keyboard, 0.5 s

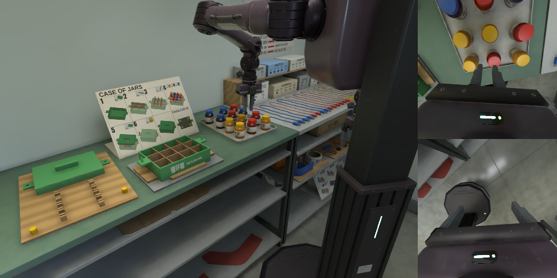R 636 544 1051, 0 100 0, 99 0 15, 110. L 172 413 1186, 0 100 0, 95 0 33, 22. Base. Camera 1349, -2 43 90, 100 4 0

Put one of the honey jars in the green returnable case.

L> a29 f9 w5 i6 e8 j1 z31
